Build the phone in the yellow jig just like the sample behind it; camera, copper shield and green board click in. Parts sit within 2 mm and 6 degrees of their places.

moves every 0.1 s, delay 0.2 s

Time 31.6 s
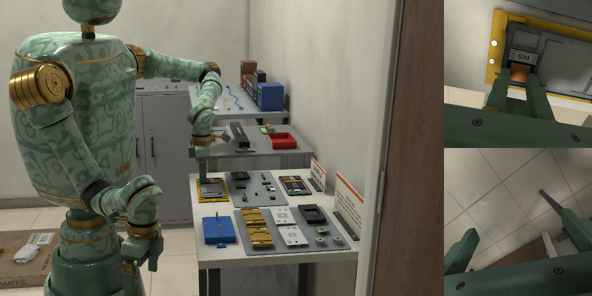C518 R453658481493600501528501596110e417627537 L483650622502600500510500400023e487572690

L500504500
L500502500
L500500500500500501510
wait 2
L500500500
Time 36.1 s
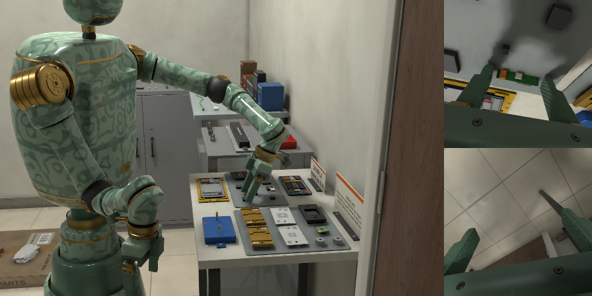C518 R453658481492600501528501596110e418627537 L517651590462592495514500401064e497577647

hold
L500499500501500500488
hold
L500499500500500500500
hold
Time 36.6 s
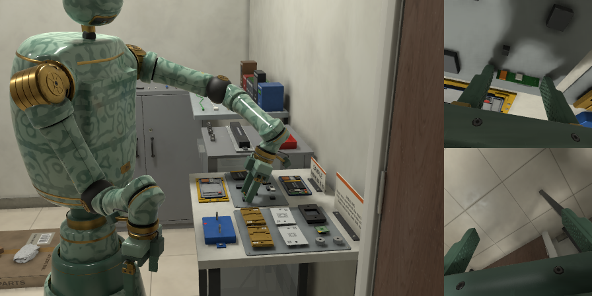C518 R453658481492600501528501596110e418627537 L517651590462592495513501401055e497578647

L499500500
L499500500500500500496
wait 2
L500495500
L500491500500500499500
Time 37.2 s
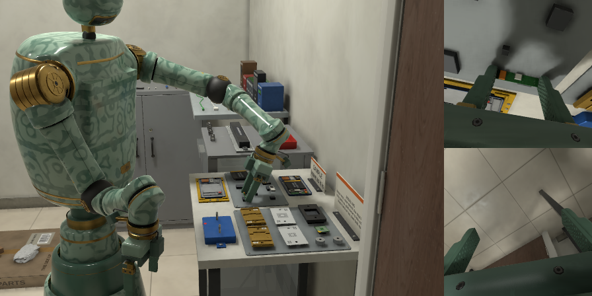C518 R453658481492600501528501596110e418627537 L517651590462592495513500401055e497578647

L500491502500500497500
L500494504501500494500
L499496508502500488500e503487520
L498496512502500483500
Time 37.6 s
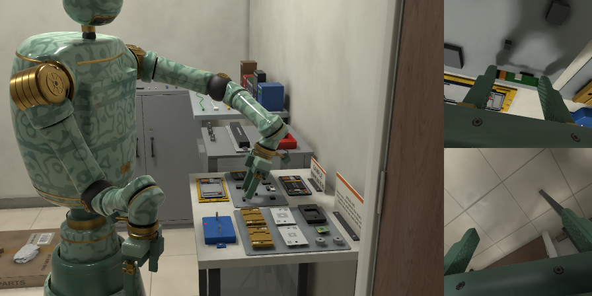C518 R453658481492600501528501596110e418627537 L517648590465594495514500401055e497576649

L497496516502500480500
L497497517503500479500
L497498517503501479500
L497498517503501479500
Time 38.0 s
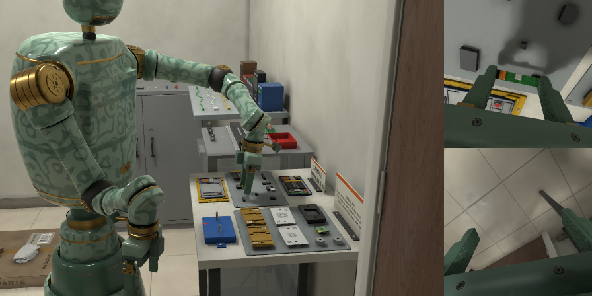C518 R453658481492600501528501596110e418627537 L517647595490599499514500401055e498571659

L497498517503500478500
L497498517503500478500
L497499517504500478500
L497499517503500479500
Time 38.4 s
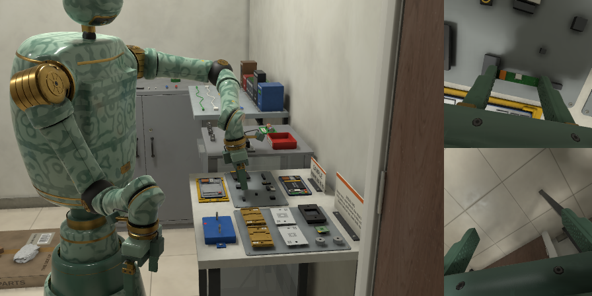C518 R453658481492600501528501596110e418627537 L516646603522598503513500401055e497567668

L498500516503500479500
L498501515503500481500
L498502510502500485500
L499503505501500490500
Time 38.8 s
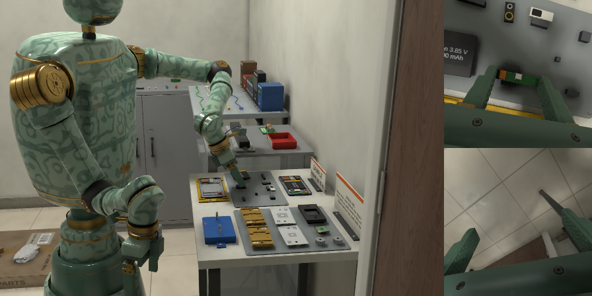C518 R453658481492600501528501596110e418627537 L514646610551586507513500401055e496568671

hold
hold
hold
L500503500
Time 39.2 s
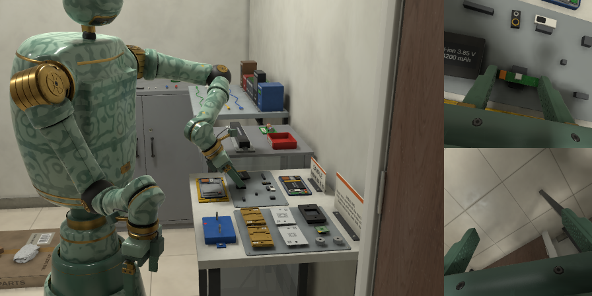C518 R453658481492600501528501596110e418627537 L514647611560579508513500401055e496571670

L501507500500500499500
L500507500
L499504500
L499502500
L500502500
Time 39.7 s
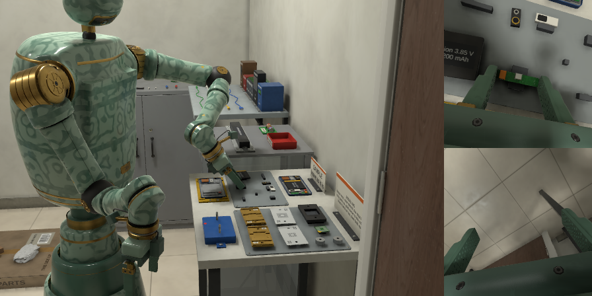C518 R453658481492600501528501596110e418627537 L514649611561579508513500401055e496573669

hold
hold
L500500500
hold
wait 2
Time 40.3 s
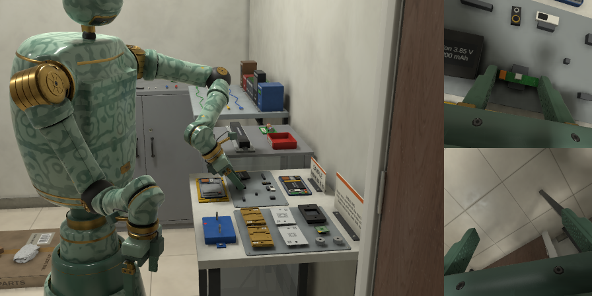C518 R453658481492600501528501596110e418627537 L514649611561579508513500401055e495573669

L500500500500500500510
L500500500500500500507
hold
hold
hold
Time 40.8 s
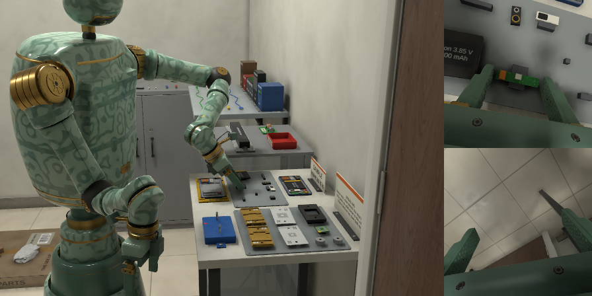C518 R453658481492600501528501596110e418627537 L514650611561579508513500401062e495573669

hold
L499492500
L499486500500499500500
L500488501498495500500
L500495501495490500500
L500497502492482500500
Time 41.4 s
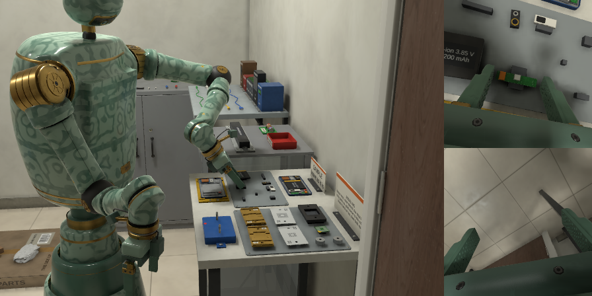C518 R453658481492600501528501596110e418627537 L514647611561579508513500401062e496572670

L500497502490474501460
L501496502488470502460
L501497502487469503474
L500498502486468505500
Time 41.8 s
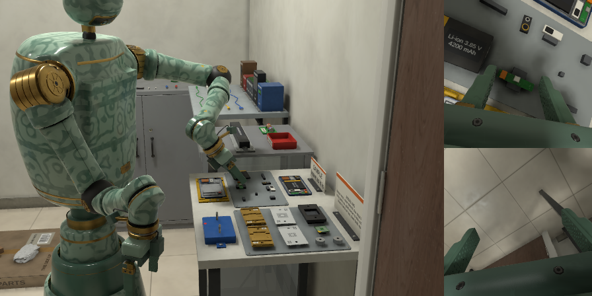C518 R453658481492600501528501596110e418627537 L514645612558580515538489408042e496572669

L500498501485468507500
L500498501485469509500
L500499501485469510500
L500500500485470512500
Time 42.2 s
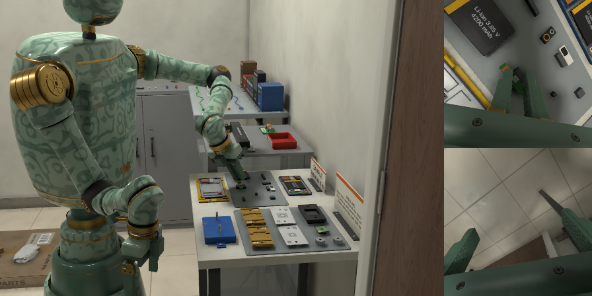C518 R453658481492600501528501596110e418627537 L515644613543588521576477439016e496572669

L500500499485471513500
L500501498485473513500
L500502498486476513500
L499502498490482511500
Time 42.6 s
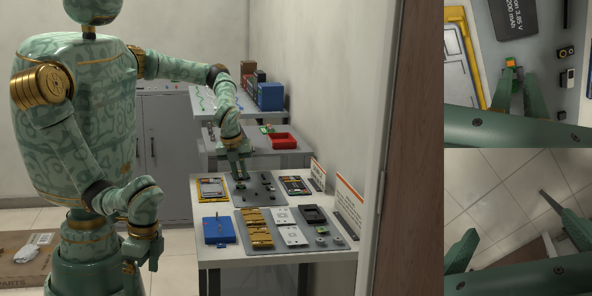C518 R453658481492600501528501596110e418627537 L515644613519597514597483483016e495571674

L499501499493489508500
L498500499496495504500
L499500500
hold
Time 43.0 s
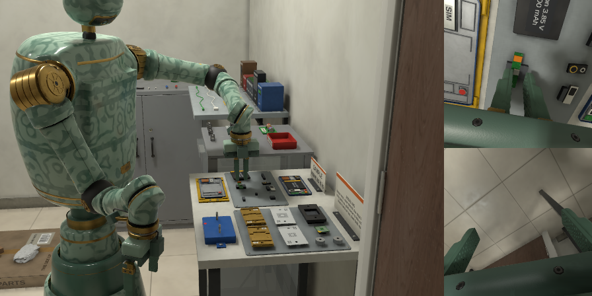C518 R453658481492600501528501596110e418627537 L515645612503600502599497510016e493573678

hold
L499504500
L499508499
L499509499
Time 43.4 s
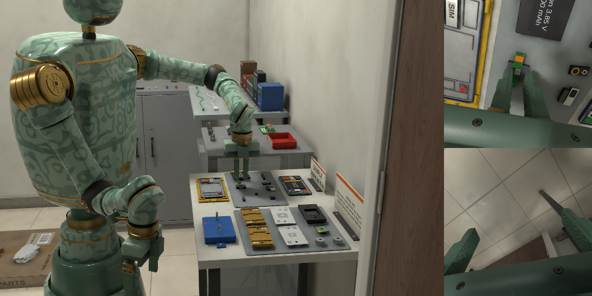C518 R453658481492600501528501596110e418627537 L515645612500600500599500513016e493573678

L500508500
L500506500
L500503500
L500501500
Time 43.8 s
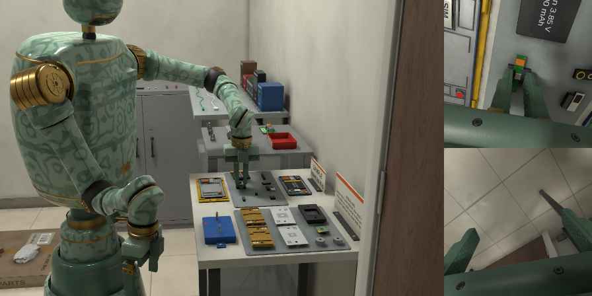C518 R453658481492600501528501596110e418627537 L514649612500600500599500513016e492575678

hold
hold
L499500500500500500492
hold
hold
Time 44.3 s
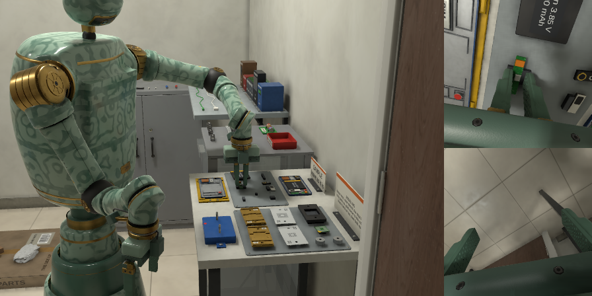C518 R453658481492600501528501596110e418627537 L515650612500600500599500513016e492575678

L500500500500500500497
hold
hold
hold
hold
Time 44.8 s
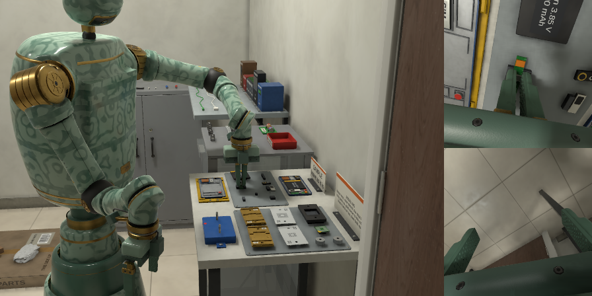C518 R453658481492600501528501596110e418627537 L515650611500600500599500513007e492575677

L499496500
L499492500500501500500
L498490499500506500500
L496491497500512500500
L490492491500522500500
L485493486500531499500
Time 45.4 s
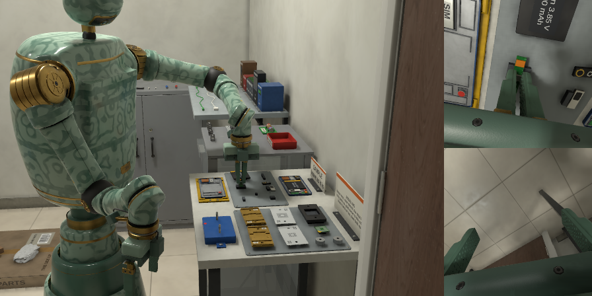C518 R453658481492600501528501596110e418627537 L514647611500600500600500509007e492574678

L482495483500536499500
L480496482500538500500
L478498482500539500500
L478500482500539500500
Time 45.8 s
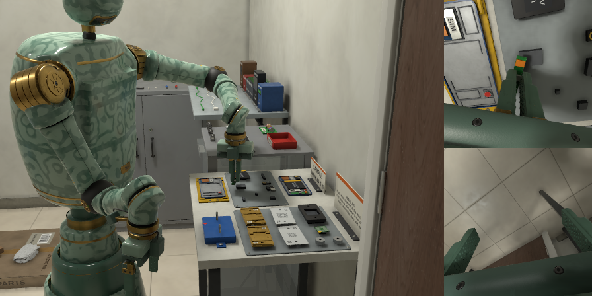C518 R453658481492600501528501596110e418627537 L509644606501600500595499469007e493574675

L478502482500539500500
L479503482500539500500
L481505483500538500500
L483507485500534500500
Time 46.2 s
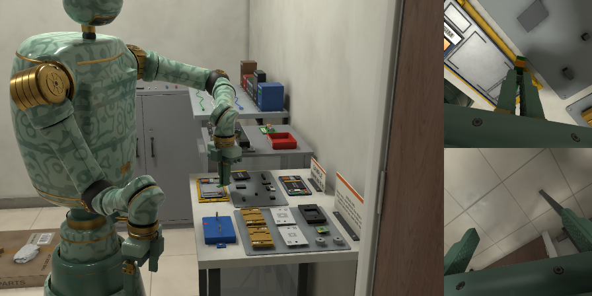C518 R453658481492600501528501596110e418627537 L500644598501600500562499422007e495577669

L487507490500526500500
L493506494500517500500
L497504498500509500500
hold
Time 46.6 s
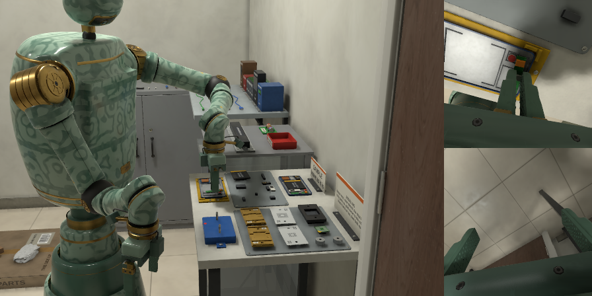C518 R453658481492600501528501596110e418627537 L493647592501600500518500402007e495580663

L500500500
hold
hold
L500501500
L500503500
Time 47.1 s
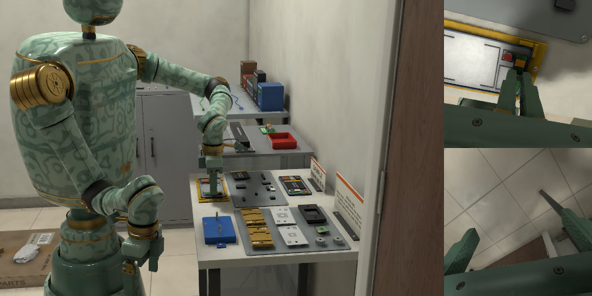C518 R453658481492600501528501596110e418627537 L492648591501600500510500401007e494581662

L499504500
L499503500
L500502500
L500501500
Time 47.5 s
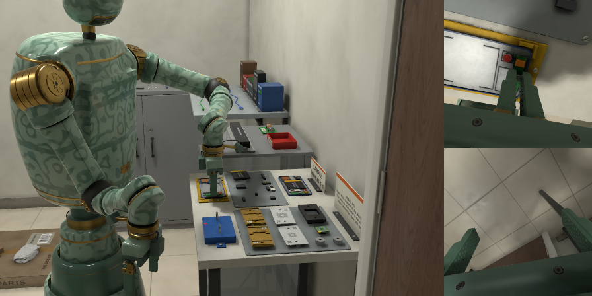C518 R453658481492600501528501596110e418627537 L493649591501600500511500401007e494582662

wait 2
L500502501
L500505501
L500507501
L500508501
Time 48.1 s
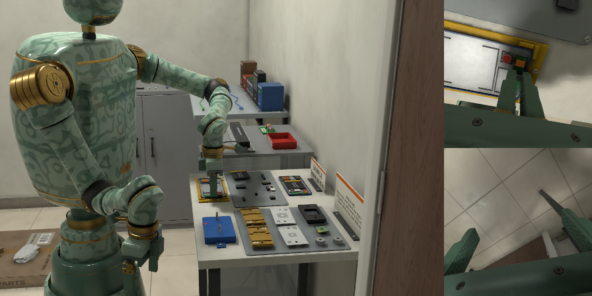C518 R453658481492600501528501596110e418627537 L492650591501600500511500401007e494582662

L500509501
L500511501
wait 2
L500508501
L500506501
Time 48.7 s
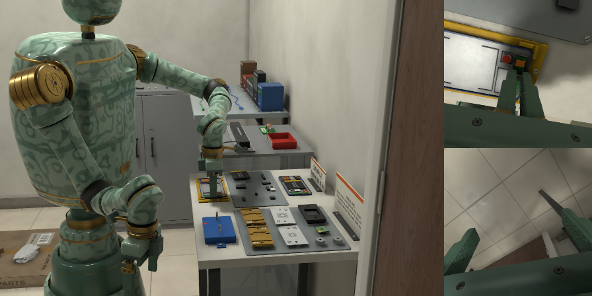C518 R453658481493600501528501596110e417627537 L492650591502600499510499401007e494583662

L500503501
L500501501501500500506
L500500501
L500500501500500500500
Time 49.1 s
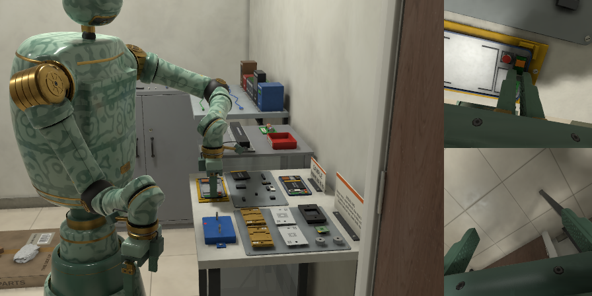C518 R453658481492600501528501596110e418627537 L492650591501600500510500401007e494583662

hold
hold
hold
L500496499
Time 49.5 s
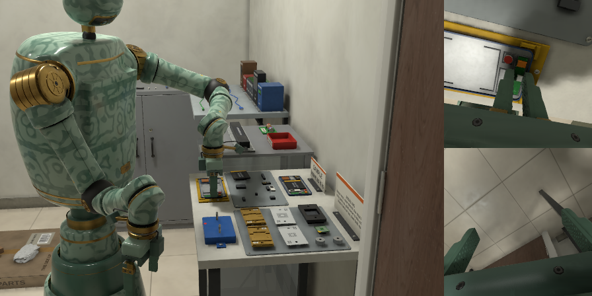C518 R453658481492600501528501596110e418627537 L492650592501600500510500401013e494582663

L501492500500500500488
L505492506
L510496512
L512500513
L510502511
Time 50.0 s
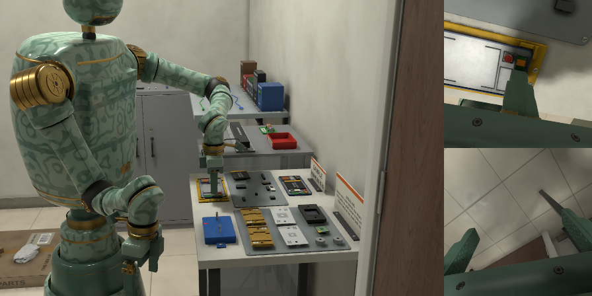C518 R453658481492600501528501596110e418627537 L493648592501600500510500401000e494581663

L505504506
L501505502
L500505501
L500504500
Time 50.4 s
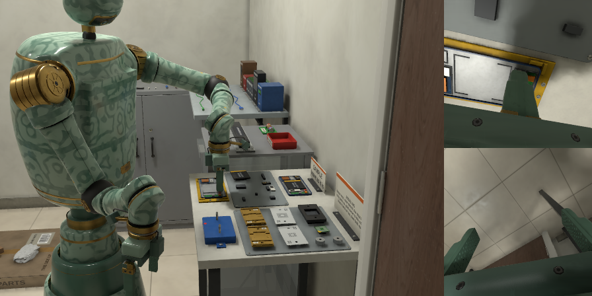C518 R453658481492600501528501596110e418627537 L497649597501600500510500401000e494581668

L500504500
L500505500
hold
hold
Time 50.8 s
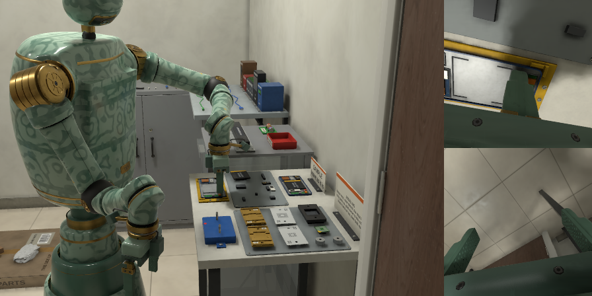C518 R453658481492600501528501596110e418627537 L497650597501600500510500401000e493581668

L500497500
L500490501
L505486501
L511486503
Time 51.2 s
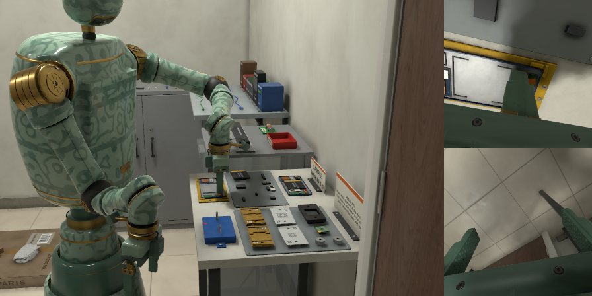C518 R453658481492600501528501596110e418627537 L498649597501600500510500401000e493581668

L523489506
L535490508500500500540
L542493510500499500540
L546495511500499500529
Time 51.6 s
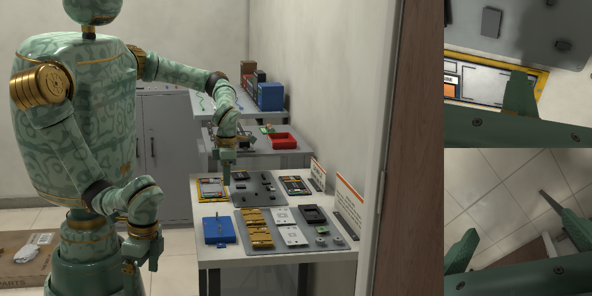C518 R453658481492600501528501596110e418627537 L503644598501600500510500401000e494578669

L548498512
L547501512
L545504511500499499500
L540506510
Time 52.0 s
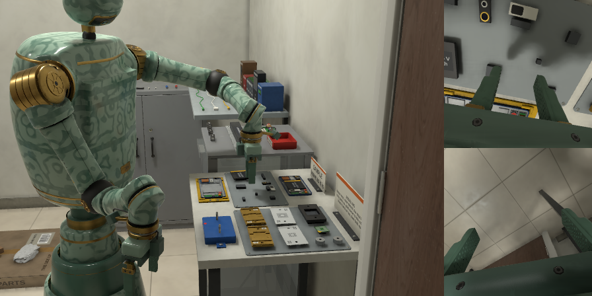C518 R453658481492600501528501596110e418627537 L522642603500600500511500401045e495576669

L529509507
L517510504
L507506502
hold
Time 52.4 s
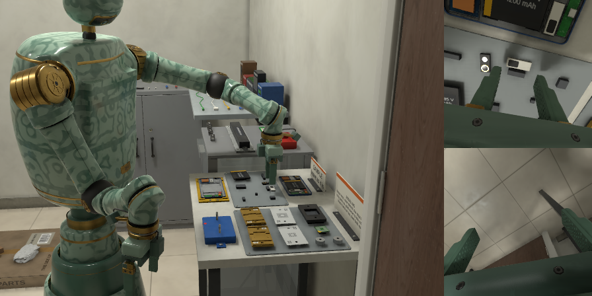C518 R453658481492600501528501596110e418627537 L538645607500600500512500401045e495577664

hold
hold
hold
hold
L499500499
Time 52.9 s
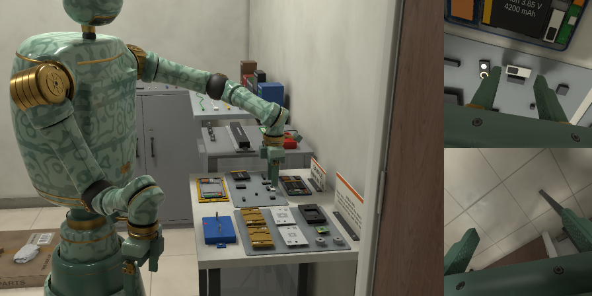C518 R453658481492600501528501596110e418627537 L540646608501600501512500401045e495578663

hold
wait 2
L500504500
L499509500
L499510500
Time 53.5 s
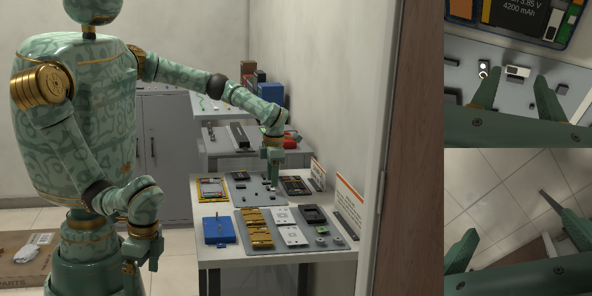C518 R453658481492600501528501596110e418627537 L540646608501600501512500401045e495578663

L500508500
L500506500
L499504500
hold
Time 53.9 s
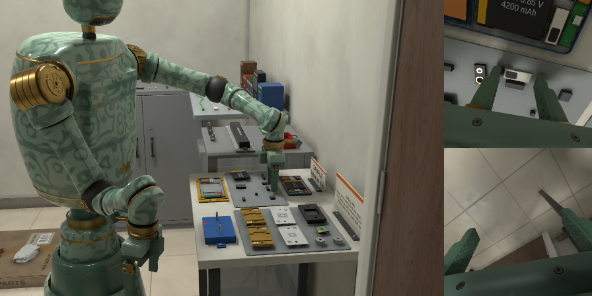C518 R453658481492600501528501596110e418627537 L540651608501600501512500401045e495580662

hold
hold
L500499500500500500488
hold
hold
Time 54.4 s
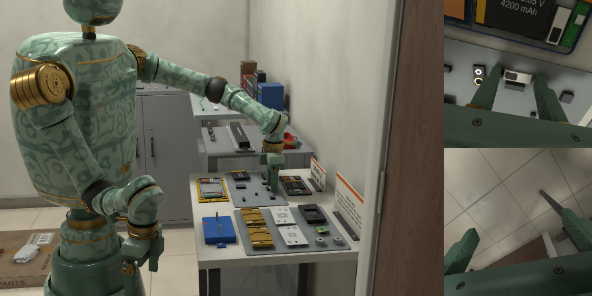C518 R453658481492600501528501596110e418627537 L540651607501600501512500401045e495581662

hold
L500500500500500500496
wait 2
L499494500
L499488500500499500500
L495486500500494500500
L488488498500488500500e502490508
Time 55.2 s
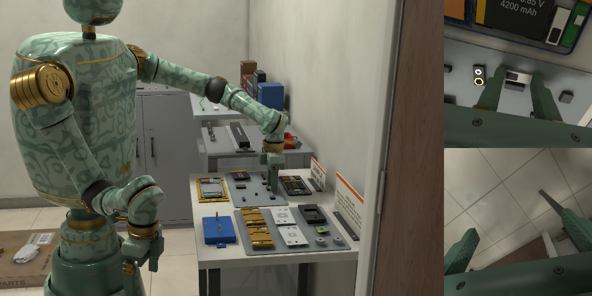C518 R453658481492600501528501596110e418627537 L540651607501600501512500401035e495581662

L477490495500479500500
L466491492500470500500
L457493491500465501500
L454494490500463501500
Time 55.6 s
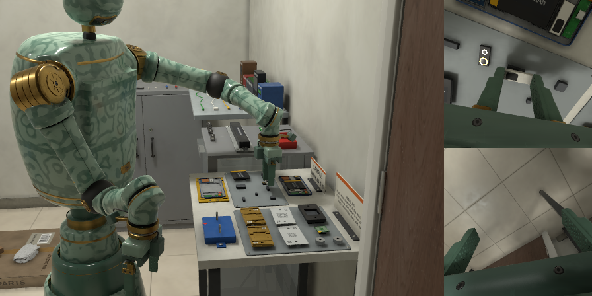C518 R453658481492600501528501596110e418627537 L535645606501600500529500404035e495577666

L453497490500462501500
L453499490500461501500
L453501489500461501500
L453503489500462501500
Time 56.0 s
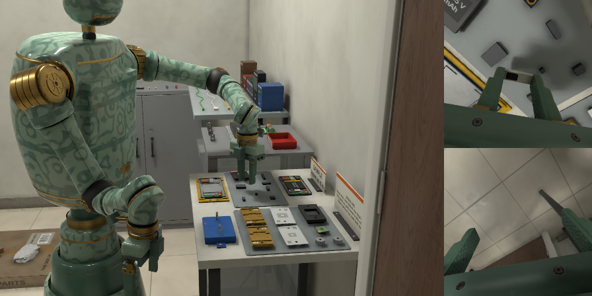C518 R453658481492600501528501596110e418627537 L519643602502600500569499427035e495574670

L455505490500464501500
L460507491500466501500
L471509494500474500500
L483509496499483500500
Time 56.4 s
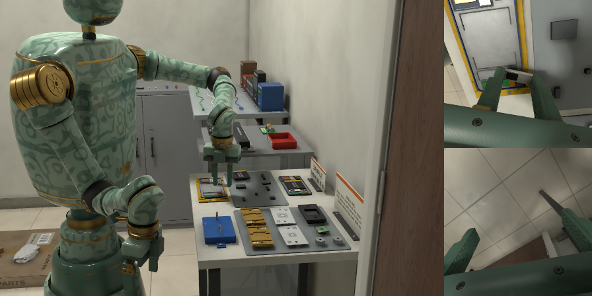C518 R453658481492600501528501596110e418627537 L497645597501600500598499482035e496573668

L492506498499491500500
hold
hold
hold
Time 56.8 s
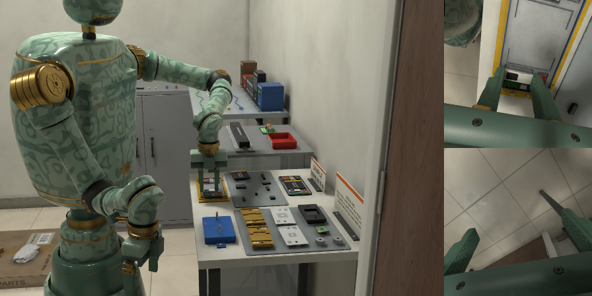C518 R453658481492600501528501596110e418627537 L489648595501600500600499510035e496576665

hold
L500501500
L500503500
L500504500
L500503500
L500502500
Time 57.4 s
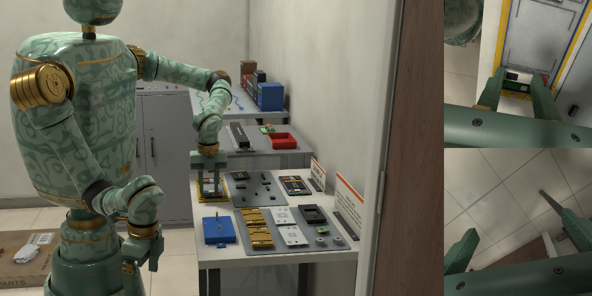C518 R453658481492600501528501596110e418627537 L489649595501600500600499510035e496576665

L500502500
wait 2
L500500500
L500498500
L500498501
L499499501
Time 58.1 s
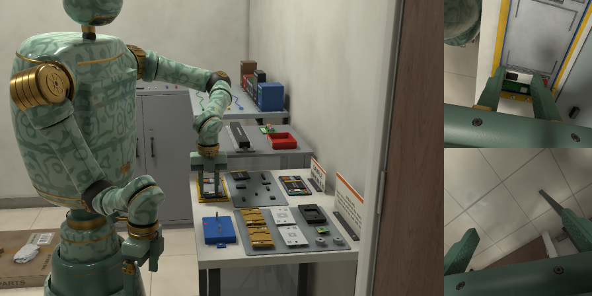C518 R453658481492600501528501596110e418627537 L489650595501600500600499510035e496577665

L499501501
L499502500
L500502500
hold
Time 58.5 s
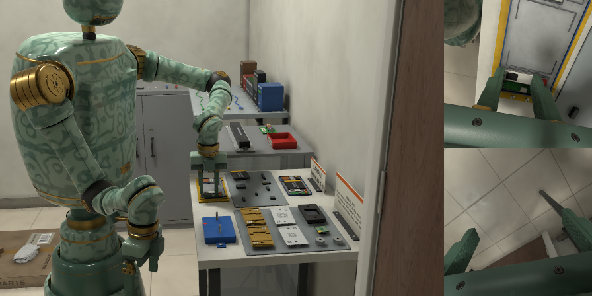C518 R453658481492600501528501596110e418627537 L489650595501600499600499510035e496577665

hold
L500500500500500500510
L500500500500500500503
hold
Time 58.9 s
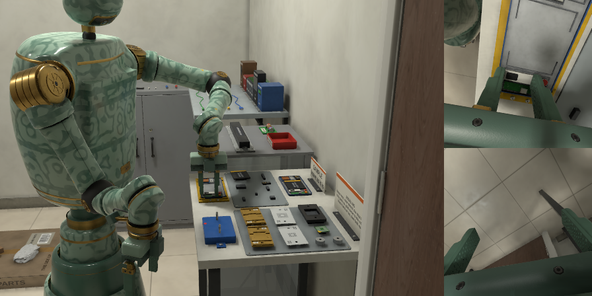C518 R453658481492600501528501596110e418627537 L489650595501600499600499510035e495577665

hold
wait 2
L500494500
L501489501
L504487502
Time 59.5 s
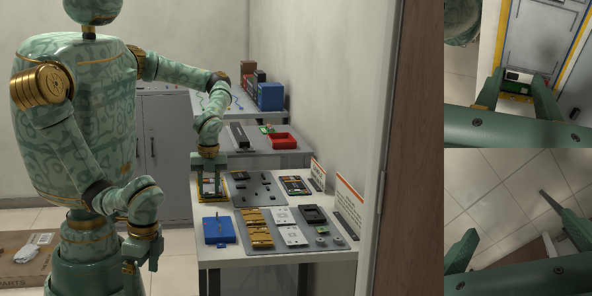C518 R453658481492600501528501596110e418627537 L489650595501600499600499510039e495577665

L510489505500499500500
L521490510501498500500
L532490516501497500497
L538492519500496500500
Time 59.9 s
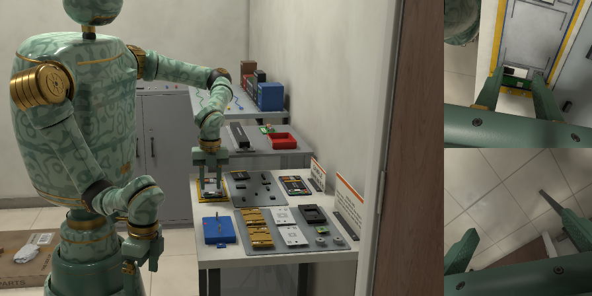C518 R453658481492600501528501596110e418627537 L490646596501600499599499510038e496574667

L541494521500496500500
L543496521500496500500
L543498521500496500500
L542500521500496500500
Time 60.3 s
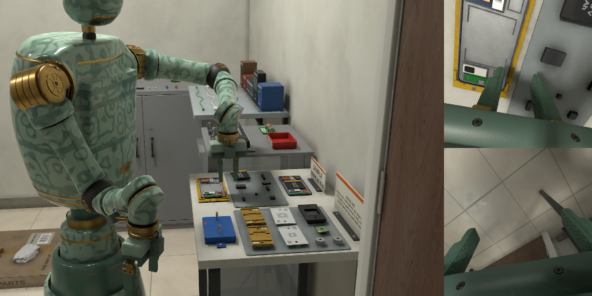C518 R453658481492600501528501596110e418627537 L506642604501600500599499516035e495570673

L542501521500496499500
L540504519500497499500
L536507517500497499500
L526509512
